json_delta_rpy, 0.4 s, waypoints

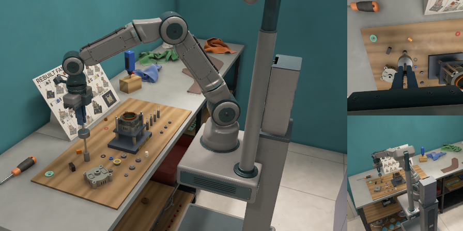R 523 284 190, -1 0 -100, -3 -100 1, 8. Base. Camera -165 1176 827, 30 -82 -49, -93 -36 2

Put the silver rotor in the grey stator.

{"arm": {"position": {"x": -58.0, "y": -116.3, "z": 97.9}, "rotation": {"roll": 0.1, "pitch": -0.1, "yaw": 0.0}, "grip": 0.00}}
